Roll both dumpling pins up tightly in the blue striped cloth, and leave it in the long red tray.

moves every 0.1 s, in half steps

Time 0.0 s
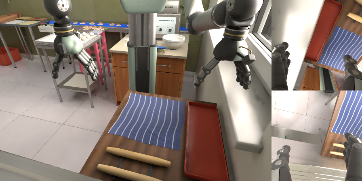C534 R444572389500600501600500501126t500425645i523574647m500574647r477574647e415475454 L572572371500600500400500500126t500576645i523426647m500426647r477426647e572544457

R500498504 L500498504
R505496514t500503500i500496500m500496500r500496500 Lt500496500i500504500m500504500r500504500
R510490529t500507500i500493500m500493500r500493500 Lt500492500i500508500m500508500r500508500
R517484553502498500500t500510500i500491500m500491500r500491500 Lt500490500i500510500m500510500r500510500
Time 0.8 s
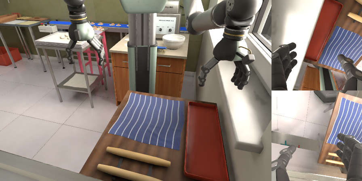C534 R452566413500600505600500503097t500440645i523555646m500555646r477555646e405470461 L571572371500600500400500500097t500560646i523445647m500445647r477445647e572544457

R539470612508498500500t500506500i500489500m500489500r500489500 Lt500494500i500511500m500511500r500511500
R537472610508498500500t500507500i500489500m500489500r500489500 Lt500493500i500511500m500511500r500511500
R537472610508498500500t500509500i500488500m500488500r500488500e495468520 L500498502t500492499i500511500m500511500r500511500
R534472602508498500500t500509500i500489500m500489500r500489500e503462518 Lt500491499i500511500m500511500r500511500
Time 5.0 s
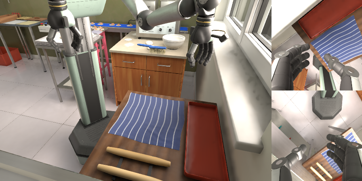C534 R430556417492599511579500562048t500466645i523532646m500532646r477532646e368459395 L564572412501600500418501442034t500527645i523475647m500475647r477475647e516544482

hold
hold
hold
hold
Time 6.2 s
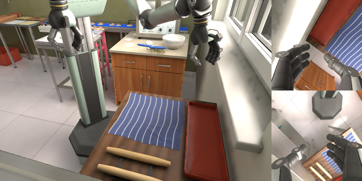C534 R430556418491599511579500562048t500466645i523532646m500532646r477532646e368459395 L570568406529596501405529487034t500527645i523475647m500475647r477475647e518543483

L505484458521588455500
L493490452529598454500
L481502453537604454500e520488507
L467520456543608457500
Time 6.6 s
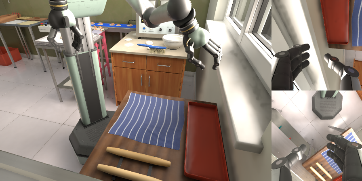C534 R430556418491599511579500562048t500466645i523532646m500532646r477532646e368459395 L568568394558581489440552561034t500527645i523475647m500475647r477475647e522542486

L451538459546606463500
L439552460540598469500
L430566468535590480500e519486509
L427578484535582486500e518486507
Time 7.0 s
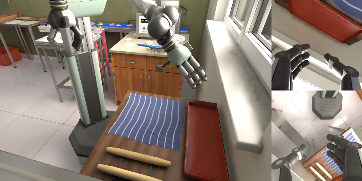C534 R430556418491599511579500562048t500466645i523532646m500532646r477532646e368459395 L554581386559574469511532594034t500527645i523475647m500475647r477475647e526540489

L434584506535572490500e517490509
L441586522536564494500e514492507
L452580533534554498500e512490505
L460570538530544500500e508494506
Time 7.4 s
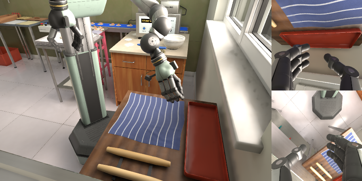C534 R430556418491599511579500562048t500466645i523532646m500532646r477532646e368459395 L542600390547581465554505584034t500527645i523475647m500475647r477475647e530539491

L470556538526534500500e506496504
L480540531518524501500e504496500
L491520519510512501500
L497506510
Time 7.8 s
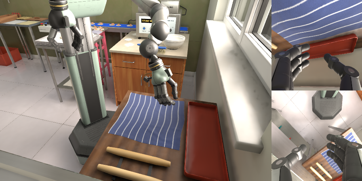C534 R430556418491599511579500562048t500466645i523532646m500532646r477532646e368459395 L538608396542585468566496575034t500527645i523475647m500475647r477475647e531538492

hold
L500496502500500500500
hold
hold
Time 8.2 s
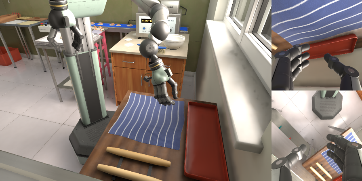C534 R430556418491599511579500562048t500466645i523532646m500532646r477532646e368459395 L538607396542585468566496575034t500527645i523475647m500475647r477475647e531538492

L500496500500502500500
L502486498500506498500
L506474496500512496500
L510462493500518494500e518468499
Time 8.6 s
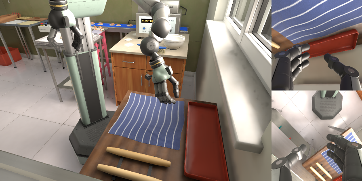C534 R430556418491599511579500562048t500466645i523532646m500532646r477532646e368459395 L539604395541584465571494570034t500527645i523475647m500475647r477475647e533537493

L511452491502524492500e526456498
L514442493503530490500e528452500
L514436497505536488500e532444504
L516432505507538486500e537436510
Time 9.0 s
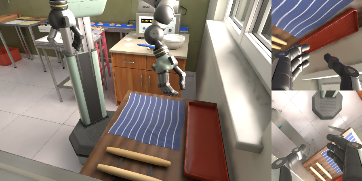C534 R430556418491599511579500562048t500466645i523532646m500532646r477532646e368459395 L542591393539582458585486551034t500527645i523475647m500475647r477475647e539526493

L517428513511542485500e537428514
L518428525515544483500e537422520
L518432537517546483500e536418526
L521436551521546483500e536412534
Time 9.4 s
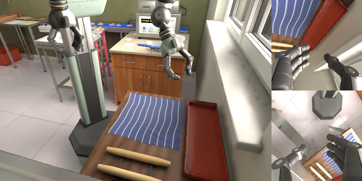C534 R430556418491599511579500562048t500466645i523532646m500532646r477532646e368459395 L545578398535582454594472521034t500527645i523475647m500475647r477475647e548509499

L522442565525544484500e530414538
L523444581527544486500e529416548
L520452593529542488500e521418553
L518458605531540490500e518420561
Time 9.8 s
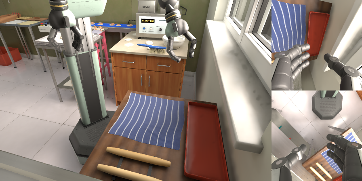C534 R430556418491599511579500562048t500466645i523532646m500532646r477532646e368459395 L551565417529588462589461478034t500527645i523475647m500475647r477475647e555490510

L515464613534536494500e512428559
L509470616532534498500e508436564
L503476620532532502500e504444568
L495478621530530504500e500450566
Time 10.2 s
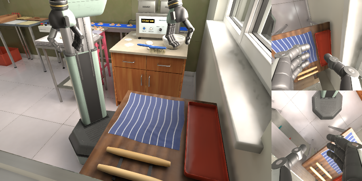C534 R430556418491599511579500562048t500466645i523532646m500532646r477532646e368459395 L552560443522595476579469448034t500527645i523475647m500475647r477475647e557476526

L487482617529526508500e498460562
L481486609525524511500e496466560
L478490602523520511500e495474554
L475492590519518513500e495484548
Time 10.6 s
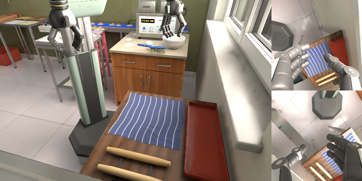C534 R431556418491599511579500562048t500466645i523532646m500532646r477532646e368459395 L548557467511599490570485430034t500527645i523475647m500475647r477475647e556468541

L473492578517516513500e494488540
L474494564513514511500e494490532
L475496554511512509500e496492526
L478496539508510507500e497496516
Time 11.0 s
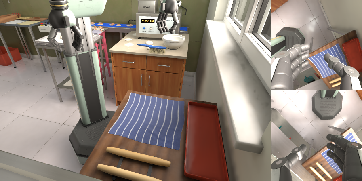C534 R431556418491599511579500562048t500466645i523532646m500532646r477532646e368459395 L542556481503600498563497423034t500527645i523475647m500475647r477475647e555466551

L484496527506506506500e498496508
L491498515502502504500e498498502
hold
hold
hold
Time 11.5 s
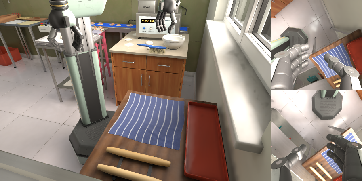C534 R431556418491599511579500562048t500466645i523532646m500532646r477532646e368459395 L541556483500600500562500421034t500527645i523475647m500475647r477475647e555466553

hold
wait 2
B502498503
B505491510
B510482519
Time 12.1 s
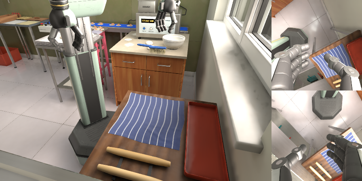C534 R431555418491599510578500562048t500466645i523532646m500532646r477532646e369459393 L541556484500600500562500422034t500527645i523475647m500475647r477475647e554466553

B516473527
L494496492 B521466534
B524459542
B528453548
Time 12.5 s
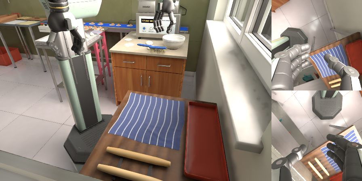C534 R435556403490599510571500571048t500466645i523532646m500532646r477532646e376459373 L537556481500600500570500429034t500527645i523475647m500475647r477475647e543466551

B531449553
B534446557
B535444559
B536444560
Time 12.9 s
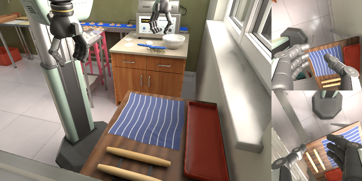C534 R445555383489599508558500582048t500466645i523532646m500532646r477532646e392459343 L532556477500600500582500442034t500527645i523475647m500475647r477475647e526466547

B536444559
B535445558
B533447556
B530451552
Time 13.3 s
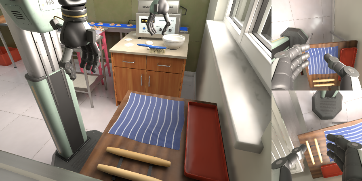C534 R460556363487599506542500591048t500466645i523532646m500532646r477532646e415459315 L529556471500600500591500458034t500527645i523475647m500475647r477475647e510466540

B526457546
B523463539
B519468533
B514476524
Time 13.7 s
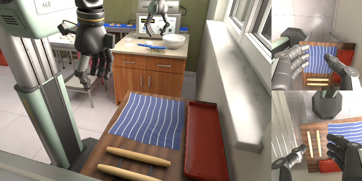C534 R471556351487599504531500595048t500466645i523532646m500532646r477532646e433459298 L527556467500600500595500469034t500527645i523475647m500475647r477475647e499466533

B509485516
B504494507
hold
hold
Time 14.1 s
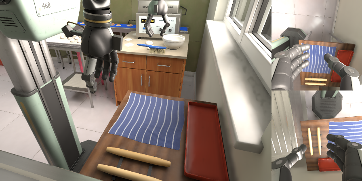C534 R475556349487599504528500596048t500466645i523532646m500532646r477532646e437459294 L526556466500600500596500472034t500527645i523475647m500475647r477475647e497466531

hold
hold
hold
hold
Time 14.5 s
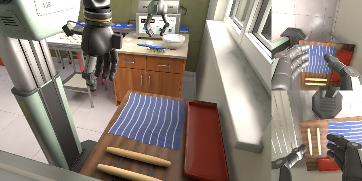C534 R475556349487599504528500596048t500466645i523532646m500532646r477532646e437459294 L526556467500600500596500472034t500527645i523475647m500475647r477475647e497466531

hold
hold
hold
hold
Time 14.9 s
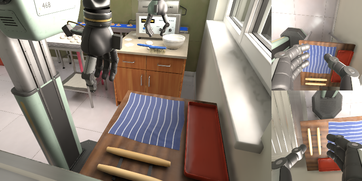C534 R475556349487599504528500596048t500466645i523532646m500532646r477532646e437459294 L526556466500600500596500472034t500527645i523475647m500475647r477475647e497466531

R498506500e502508502 L498506500e504506496
R498520498e502520502 L498518498e504518496
R498534498e502536500 L498532498e504534496
R498544500e504546500 L498544500e504542498
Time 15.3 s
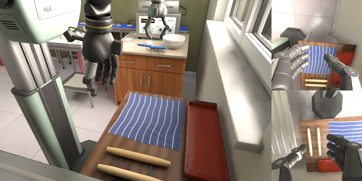C534 R475560349487599504528500596048t500466645i523532646m500532646r477532646e438463294 L526560466500600500596500472034t500527645i523475647m500475647r477475647e497470531

R498550500e506548500 L498550500e504546498
R498548500e504546502 L496546500e504544498
R496542500e502544502 L496542500e502542498
R496538500e500542500 L498538500e502540498
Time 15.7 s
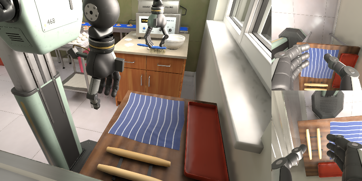C534 R475571349487599504528500596048t500466645i523532646m500532646r477532646e438473294 L526571466500600500596500472034t500527645i523475647m500475647r477475647e497480531

R496538500e502542500 L498538498e504540496
R498536498e502540502 L498536498e504538496
R498532498e500536502 L498532500e502538498
R498520500e496528502 L498520500e498530498
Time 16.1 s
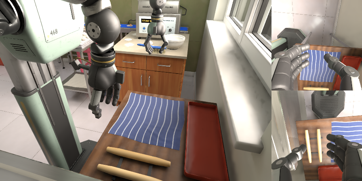C534 R475579349487599504528500596048t500466645i523532646m500532646r477532646e438482294 L526580466500600500596500472034t500527645i523475647m500475647r477475647e497489531

hold
hold
hold
hold
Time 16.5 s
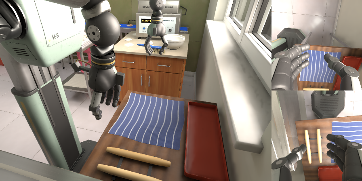C534 R474580349487599504528500596048t500466645i523532646m500532646r477532646e437483294 L526580466500600500596500472034t500527645i523475647m500475647r477475647e497491531

hold
R506514498
R514528495500500498500
R526546494498500494500
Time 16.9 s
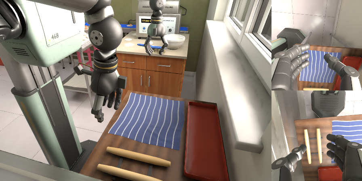C534 R476583349487599504528500596048t500466645i523532646m500532646r477532646e439485294 L526581466500600500596500472034t500527645i523475647m500475647r477475647e497491531

R538562492498500492500
R545576489498500492500
R547582489498500492500e543542511
R549586489497498490500e543542513
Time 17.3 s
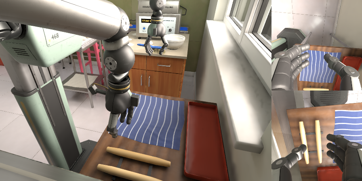C534 R486599347492600502528500596048t500466645i523532646m500532646r477532646e448494296 L526581466500600500596500472034t500527645i523475647m500475647r477475647e497491531

R547582489497498490500e539546514
R545578489497500490500e537548516
R539568490500500492500e529544512
R530550492500500494500
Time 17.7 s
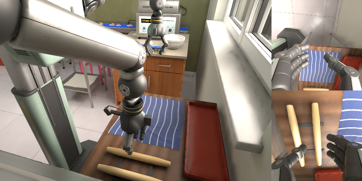C534 R497617345498600501527500596048t500466645i523532646m500532646r477532646e456503300 L526581466500600500596500472034t500527645i523475647m500475647r477475647e497491531

R518532495500500494500
R508516498
hold
hold
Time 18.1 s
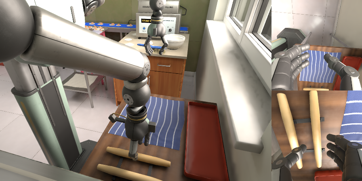C534 R500621344500600500527500596048t500466645i523532646m500532646r477532646e457507300 L526581466500600500596500472034t500527645i523475647m500475647r477475647e497491531

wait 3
R496498498
R496498496
hold
hold
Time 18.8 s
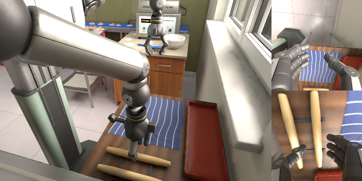C534 R499621344500600500527500596048t500466645i523532646m500532646r477532646e457506300 L526581466500600500596500472034t500527645i523475647m500475647r477475647e497490531

hold
R498512502t500503500i500497500m500497500r500497500
R500526504498500500500t500505500i500495500m500495500r500495500
R498536506498502500500e512534505
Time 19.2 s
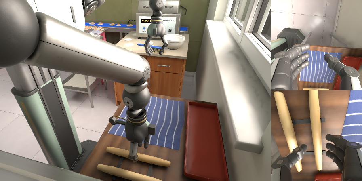C534 R500624344500600500527500596044t500468645i523530646m500530646r477530646e458508301 L526581466500600500596500472034t500527645i523475647m500475647r477475647e497491531

R498538504t500505500i500495500m500495500r500495500e506544500
R498534500t500505500i500495500m500495500r500495500e504538500
R498526500t500505500i500495500m500495500r500495500
R498514500t500505500i500495500m500495500r500495500
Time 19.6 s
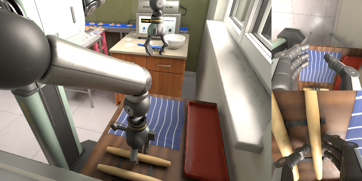C534 R500632345500600500528500596031t500474645i523523646m500523646r477523646e459516301 L526581466500600500596500472034t500527645i523475647m500475647r477475647e497491531

Rt500505500i500495500m500495500r500495500
Rt500505500i500495500m500495500r500495500
Rt500505500i500495500m500495500r500495500
Rt500505500i500495500m500495500r500495500
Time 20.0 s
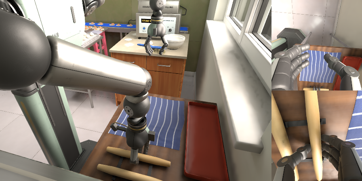C534 R500632345500600500528500596022t500478645i523518647m500518647r477518647e459516301 L526581466500600500596500472034t500527645i523475647m500475647r477475647e497491531

Rt500501500i500499500m500499500r500499500
Rt500512496i500495498m500495498r500495498
Rt500524489i500489495m500489495r500489495
Rt500532483i500484493m500484493r500484493
Rt500530484
R496496500t500530484i500484494m500484494r500483494
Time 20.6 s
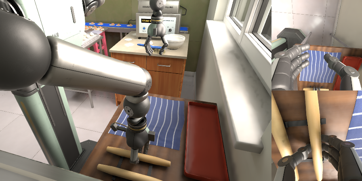C534 R500632345500600500528500596018t500481644i523517646m500517646r477517646e459516301 L526581466500600500596500472034t500527645i523475647m500475647r477475647e497491531

R496482500
R500466502500496500500
R513460519500482500500
R527462540500466500500
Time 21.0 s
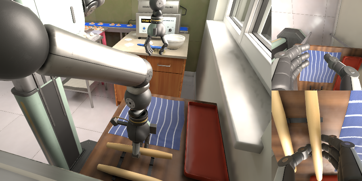C534 R502626348500600500518500598018t500481644i523517646m500517646r477517646e459513301 L526581466500600500596500472034t500527645i523475647m500475647r477475647e497491531

R538476558500452500500
R544490567500442500500e554486567
R547498573500436500500
R546498571500436500500
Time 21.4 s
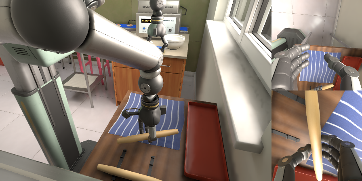C534 R512624363500600500474500597018t500481644i523517646m500517646r477517646e470510315 L526581467500600500596500472034t500527645i523475647m500475647r477475647e497491531

R544496571500438500500
R547496573500436498500
R546496571500436498500e537496586
R546498571500436498500e534496590
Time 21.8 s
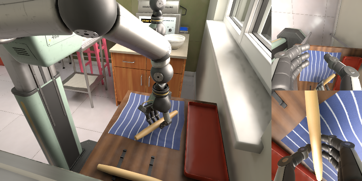C534 R521624377500600500436500577018t500481644i523517646m500517646r477517646e479509332 L526581466500600500596500472034t500527645i523475647m500475647r477475647e497491531

R546496571500436498500e527498588
R544496569502438498500
R540504562500444500500e516518573
R533512552500454500500e514536563
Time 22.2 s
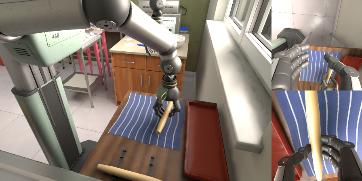C534 R533625394500600500407500536018t500481644i523517646m500517646r477517646e484510350 L526581467500600500596500472034t500527645i523475647m500475647r477475647e497491531

R518522531500472500500e508550538
R504532508500490498500e505548510
R498534498e502546500
R498528498
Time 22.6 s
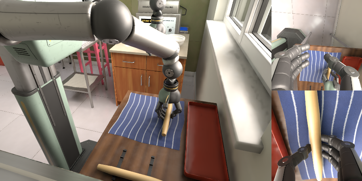C534 R535631396500600500404500528018t500481644i523517646m500517646r477517646e485519354 L526581466500600500596500472034t500527645i523475647m500475647r477475647e497491531

R496516498
hold
hold
hold
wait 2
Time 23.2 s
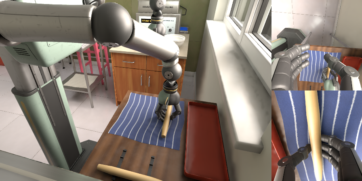C534 R534633396500600500404500528018t500481644i523517646m500517646r477517646e485521354 L526581466500600500596500472034t500527645i523475647m500475647r477475647e497491531

Rt500516494i500492497m500491497r500491497
Rt500499500i500499500m500499500r500499500
Ri500501500m500501500r500501500
hold
Rt500501500i500501500m500501500r500501500
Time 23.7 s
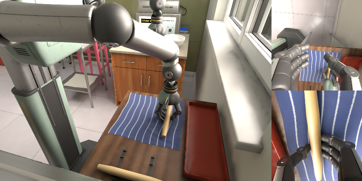C534 R534633396500600500404500528023t500478645i523518646m500518646r477518647e485521354 L526581467500600500596500472034t500527645i523475647m500475647r477475647e497491531

Rt500500499i500501500m500501500r500501500
Rt500496500i500505500m500505500r500505500
Rt500491500i500509500m500509500r500510500
Rt500487500i500512500m500512500r500512500
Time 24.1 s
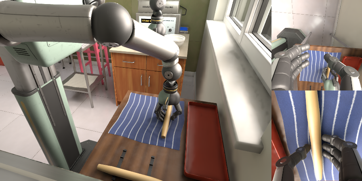C534 R534633396500600500404500528027t500476645i523521646m500521646r477521647e485521354 L526581466500600500596500472034t500527645i523475647m500475647r477475647e497491531

Rt500491500
hold
Rt500499500
hold
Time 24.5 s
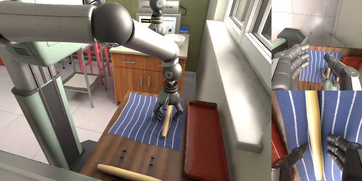C534 R534633396500600500404500528047t500466645i523532646m500532647r477532647e485521354 L526581466500600500596500472034t500527645i523475647m500475647r477475647e497491531

hold
R498490498
R498474500
R491460491500506500500
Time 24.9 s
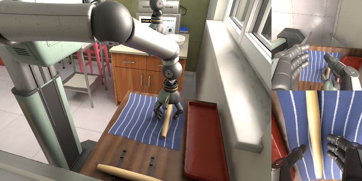C534 R534631397500600500404500528048t500466645i523532646m500532647r477532647e485520354 L526581466500600500596500472034t500527645i523475647m500475647r477475647e497491531

R482452471500516500500
R469460446500532500500
R455478421502550500500
R444494407502558502500
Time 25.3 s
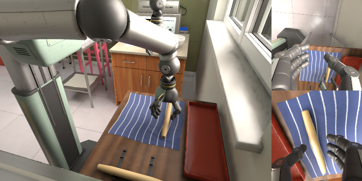C534 R528623386501600500413501550048t500466645i523532646m500532647r477532647e482515339 L526581467500600500596500472034t500527645i523475647m500475647r477475647e497491531

R442496401500562502500
R442496401500562500500e454502403
R442496403500562500500e448500407
R442496403500562502500e442504411
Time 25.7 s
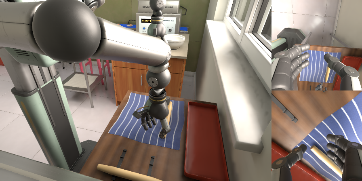C534 R516622364501600500446500584048t500466645i523532646m500532647r477532647e471515316 L526581466500600500596500472034t500527645i523475647m500475647r477475647e497491531

R442496401500562502500e437504416
R442496399500562500500e429502418
R442496401500562500500e425504426
R444496407500560502500e426506434
